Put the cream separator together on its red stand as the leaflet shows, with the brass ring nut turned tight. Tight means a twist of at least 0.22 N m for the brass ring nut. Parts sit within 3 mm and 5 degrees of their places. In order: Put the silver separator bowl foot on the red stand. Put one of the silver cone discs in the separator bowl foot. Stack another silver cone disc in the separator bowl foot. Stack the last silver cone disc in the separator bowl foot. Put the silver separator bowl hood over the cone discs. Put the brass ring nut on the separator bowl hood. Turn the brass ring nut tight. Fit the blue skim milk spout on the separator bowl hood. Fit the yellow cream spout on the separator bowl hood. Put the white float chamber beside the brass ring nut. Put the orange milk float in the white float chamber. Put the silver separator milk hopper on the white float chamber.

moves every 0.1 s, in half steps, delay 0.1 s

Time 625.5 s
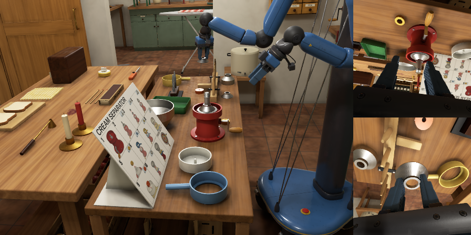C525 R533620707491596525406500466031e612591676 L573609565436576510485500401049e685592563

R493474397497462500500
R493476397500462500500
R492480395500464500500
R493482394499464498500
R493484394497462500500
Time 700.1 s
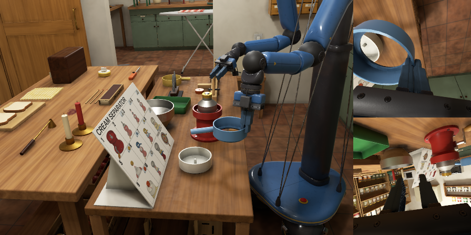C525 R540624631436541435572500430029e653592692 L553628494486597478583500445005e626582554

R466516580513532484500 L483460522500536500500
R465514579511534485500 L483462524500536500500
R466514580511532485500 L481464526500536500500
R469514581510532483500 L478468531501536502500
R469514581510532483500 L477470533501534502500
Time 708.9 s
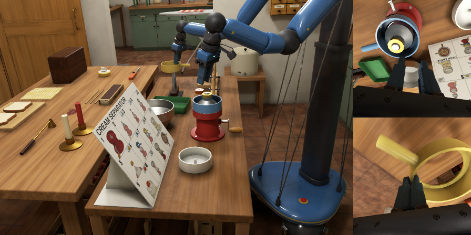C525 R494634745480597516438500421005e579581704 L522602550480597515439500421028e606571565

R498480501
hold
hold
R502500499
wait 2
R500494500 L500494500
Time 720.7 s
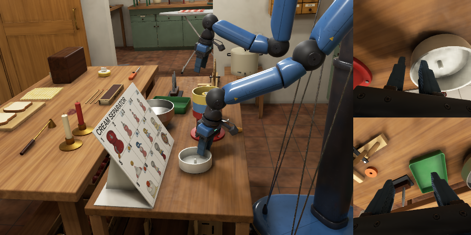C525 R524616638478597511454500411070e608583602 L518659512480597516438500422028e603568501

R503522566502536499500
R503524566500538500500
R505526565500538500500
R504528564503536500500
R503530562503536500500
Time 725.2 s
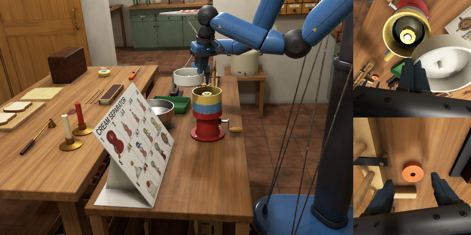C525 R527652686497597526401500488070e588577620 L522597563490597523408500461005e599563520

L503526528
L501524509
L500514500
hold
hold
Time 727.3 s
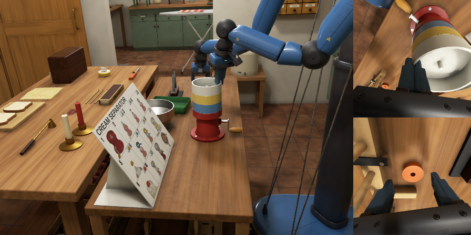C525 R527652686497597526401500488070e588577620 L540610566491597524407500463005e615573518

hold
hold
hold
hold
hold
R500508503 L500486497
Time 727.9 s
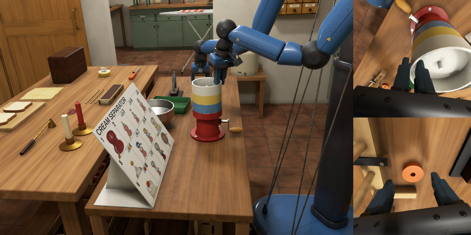C525 R527652686497597526401500488070e588577620 L540610566491597524407500463015e615573518

R497518507 L503472493
R498532511 L505458487
R498540511 L508452480503500500540
R498538511 L515460462508500504540
R499530508 L523472442513500505540
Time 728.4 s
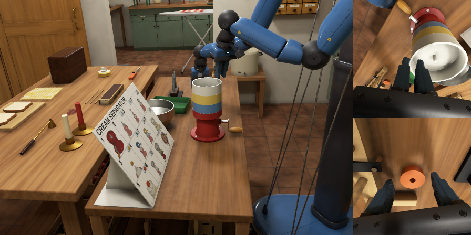C525 R526660688497597526401501488070e585576623 L541601562490596526407500463015e615573517

R501520504 L531484424517500507540
R501510502 L537492410521500509540
L537500410523500508530
L532504421520500508500
L522504445511500505500
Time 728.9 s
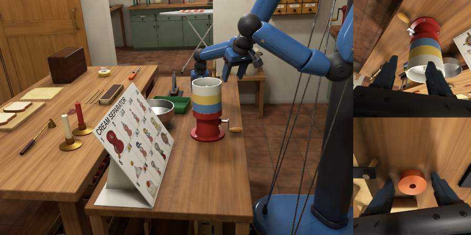C525 R526664689497596526401500488070e582574626 L550598540483589543407500463059e629580504

L514502468504500502500
L507502485
hold
hold
hold
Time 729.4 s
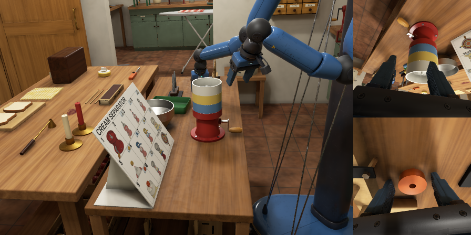C525 R526664689497597526401500488070e582574626 L552598533481587546407499463060e636582501

hold
hold
R500500500498500501460
R498500501498500501460
R498500501500500500460
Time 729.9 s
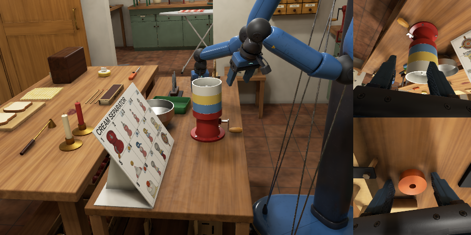C525 R526664689497597525401500488070e582574626 L553598533481587546407500463060e636582501

hold
hold
R502498499500500500460
R502498499500500500490
R500500500500500500490
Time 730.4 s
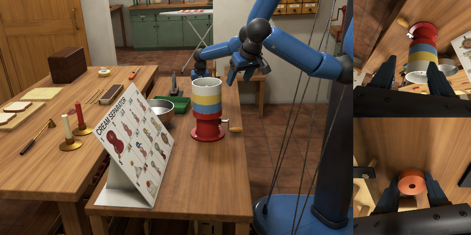C525 R526664689497597526401500488049e582574626 L553598533481587546407500463060e636582501

R500492500500500500490
R500480500
R500458500500498500500
R500432497500496500500
R501412492500492500500
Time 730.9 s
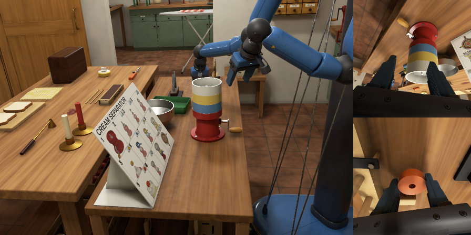C525 R526657689497597526401500487049e584575624 L552598533481587546407500463060e636582501

R501402484500484500500
R500402476500474500500
R498408467499468498500
R499416457499466498500
R498422450500464500500
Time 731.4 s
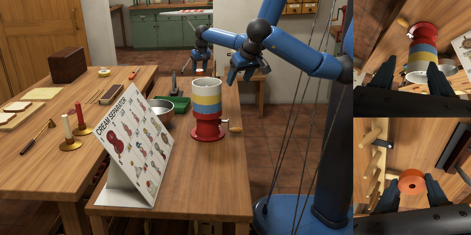C525 R526631683491597524406500466049e592579617 L553598533481587546407500463060e636582501

R500428441500462500500
R500436434499464498500
R499442427499464498500
R499448422500462500500
R498456418500462500500
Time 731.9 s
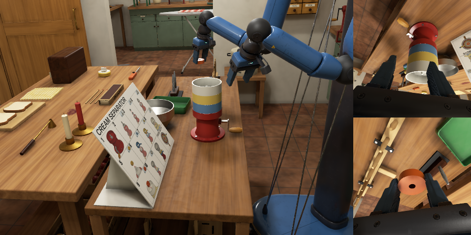C525 R526612665483596520423500436049e597581610 L553598533481587546407500463060e636582501

R500462414499464498500
R499466412498464501500
R499470410498462501500
R501474408499462498500
R500480407499464498500
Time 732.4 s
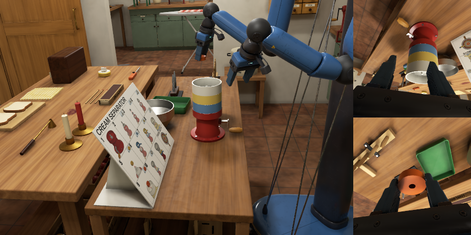C525 R526602640477596513451500413049e603583604 L553598533481587546407500463060e636582501

R499484405500464500500
R499486405498462501500
R501488406498462501500
R501490406500464500500
R500492404499464498500
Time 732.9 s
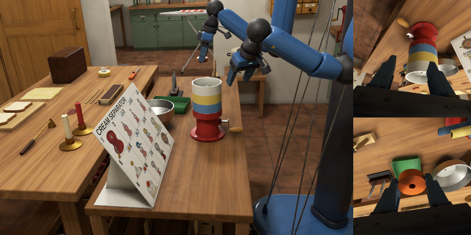C525 R526598614474596505484501401049e608583600 L553598533481587546407500463060e636582501

R502496403497464500500
R500498404498462501500
R500500404500462500500
R501500401499464498500
R502502396497466500500
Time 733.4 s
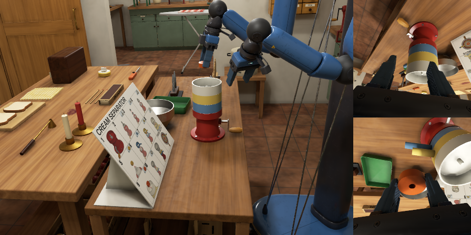C525 R526597588474596496518501402049e609583599 L553598533481587546407500463060e636582501

R501504398498472501500
R500504404498480501500
R500506421499488498500
R501504446
R501502470498498501500
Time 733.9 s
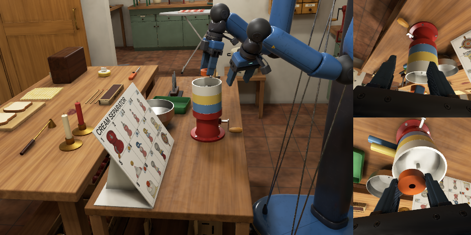C525 R527598563476597491537500407049e604583596 L553598533481587546407500463060e636582501

R499500488
hold
hold
hold
R500500500
R500502500
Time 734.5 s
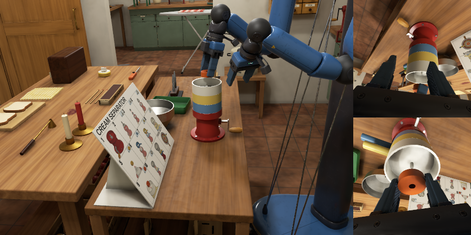C525 R527598561475596490538500407049e604583595 L553598533481587546407500463060e636582501

R499510498502500499500
R497520495
R497532495
R499540498
R500540500
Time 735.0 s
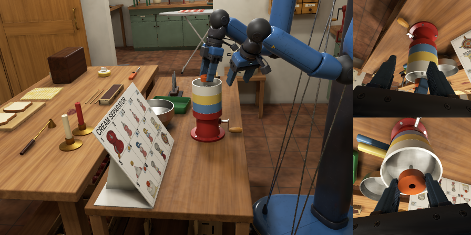C525 R526604560476597491538501407049e605583596 L553598533481587546407500463060e636582501

R500536500
R500530500
R501524502
R501516502
R500508500500500500513
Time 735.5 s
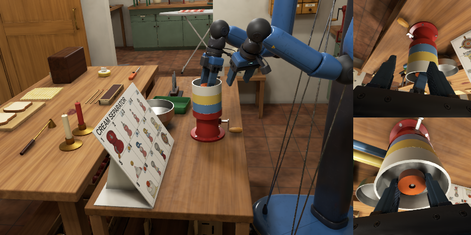C525 R526613560476597491538500407049e608583597 L553598533481587546407500463060e636582501

hold
hold
hold
hold
hold
R506488501
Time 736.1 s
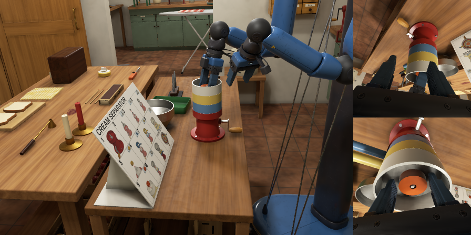C525 R526614560476597491538500407062e609583598 L552598533481587546407500463060e636582501

R508472501
R511456505
R511444505500500500468
R498450504
R480462502500496497500
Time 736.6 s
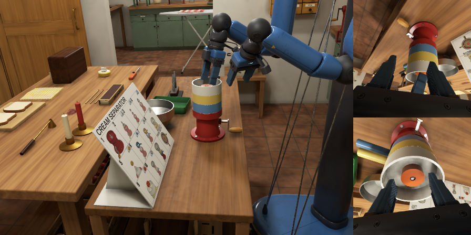C525 R528604561475596490538500407062e607583597 L553598533481587546407500463060e636582501

R451476500503488493500
R424490497503482493500
R410500495504476492500
R404506497506470491500
R403510498506468491500
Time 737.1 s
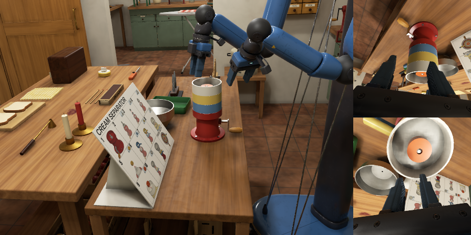C525 R513599561482598490550500413030e589580591 L553598533481587546407499463060e636582501

R405512501505468494500
R411516507505470494500
R419518514507472495500
R445520522505478497500
R473522534505482497500
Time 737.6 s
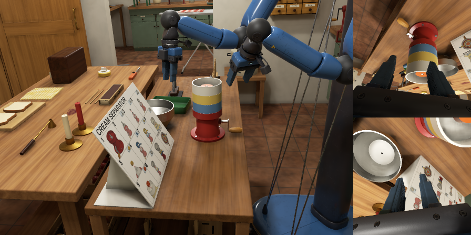C525 R487603562493599492573500432030e565569587 L552598533481587546407499463060e636582501

R500526542506482498500
R521536547506480498500
R526558543508476497500
R521578537508472497500
R513584522507476495500
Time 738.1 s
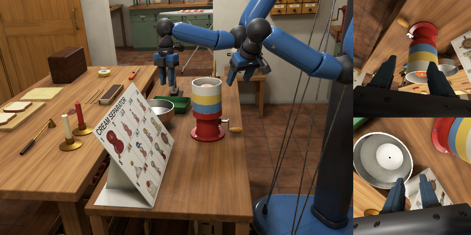C525 R487613573498600496585500448030e565569590 L553598533481587546407500463060e636582501

R508580511505482497500
R503560505504490499500
R501536502
R500514500
hold
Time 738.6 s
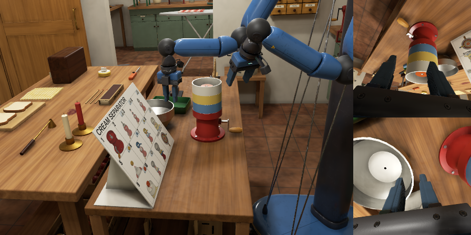C525 R489632576501600501592500461030e567571591 L552598533481587546407500463060e636582501

hold
hold
R499512498
R500526497
R500542497498498501500
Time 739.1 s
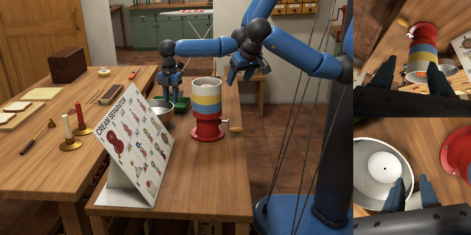C525 R489633576500600501592500460030e567571591 L553598533481587546407500463060e636582501

R500552500
R500550500
R500542500
R500530500
R500516500
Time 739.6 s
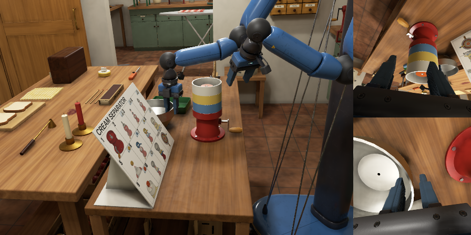C525 R489646576500600500592500461030e565569591 L553598533481587546407500463060e636582501

R500506500
hold
hold
R502500499500500500470
hold
hold
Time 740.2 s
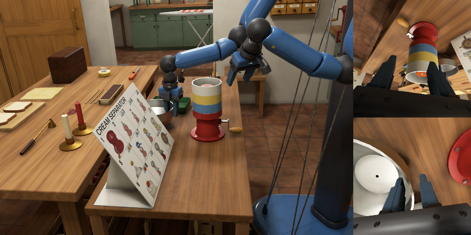C525 R489649576500600500592500461030e565569590 L553598533481587546407500463060e636582501

hold
hold
hold
R501498502
R501488502
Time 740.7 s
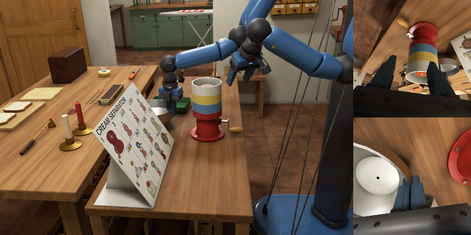C525 R489649576500600500592500461006e565569590 L552598533481587546407500463060e636582501

R500472500
R494446499500504500500
R490422500500508500500
R479406498501514504500
R473400497501520504500
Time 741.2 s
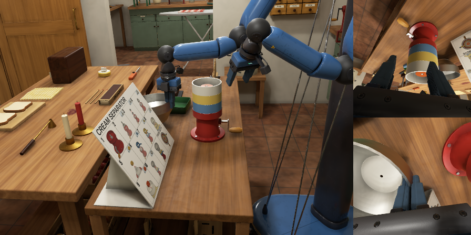C525 R487636576501600499590499457006e565570591 L552598533481587546407500463060e636582501

R469400498502524503500
R466402497502526503500
R466402497502524503500
R466402497502524503500
R469410498501522504500
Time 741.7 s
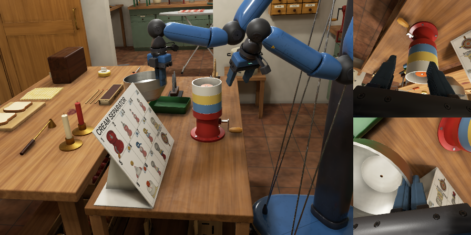C525 R479609575500600501578500437006e558564589 L552598533481587546407500463060e636582501

R473420497501516504500
R482442498501510502500
R487464499
R494482499
R497492500502500503500
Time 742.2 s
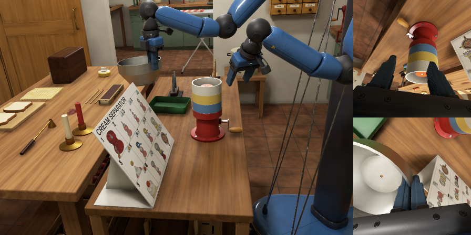C525 R473593575500600500570500429006e549557588 L552598533481587546407500463060e636582501

hold
R503498500502500503500
R503496500
hold
hold
